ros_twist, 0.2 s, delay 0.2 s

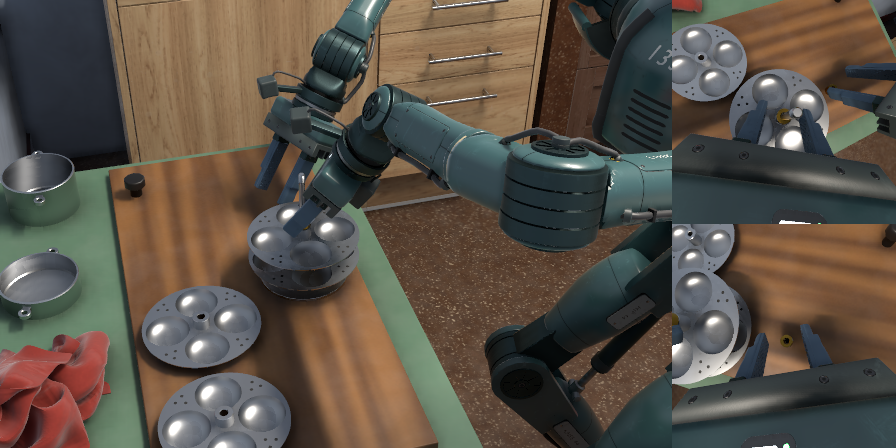R 572 -110 846, 47 33 -82, 58 -82 0, 44. L 540 14 890, 52 -24 -82, -42 -91 0, 44. Base. Camera 581 986 1611, -7 -79 -60, -100 9 0

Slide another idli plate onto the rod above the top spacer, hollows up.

right_twist: {linear: {x: 0.000, y: 0.000, z: 0.000}, angular: {x: 0.00, y: 0.00, z: 0.00}}
right_gripper: {position: 0.044}
left_twist: {linear: {x: -0.028, y: 0.090, z: 0.069}, angular: {x: 0.00, y: 0.00, z: 0.00}}
left_gripper: {position: 0.044}
cmd_vel: {linear: {x: 0.000, y: 0.000}, angular: {z: 0.00}}
